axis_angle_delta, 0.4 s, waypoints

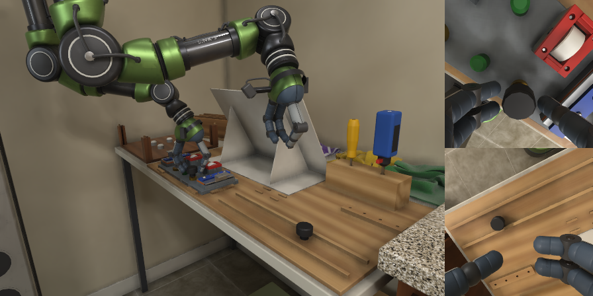R 415 -418 197, 0 0 -100, 35 94 0, 28, tips 0 -23 130, 12 22 131, -12 22 131. L 387 -64 60, 0 0 -100, 54 -84 0, 38, tips 0 28 145, 12 -27 146, -12 -27 146. Base. Camera -18 -831 366, 54 80 -28, 82 -57 -5

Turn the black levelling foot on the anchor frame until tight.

right position: 0.0 0.0 0.0; rotation: 0.49 0.32 0.81 0.4; gripper: 2.7; thumb: 0.0 0.0 0.0; index: 0.0 0.0 0.0; middle: 0.0 0.0 0.0
left position: 0.0 0.1 0.0; gripper: 2.9; thumb: 0.0 -0.4 0.0; index: 0.0 0.5 0.0; middle: 0.0 0.4 0.0
base: 0.0 0.0 0.0
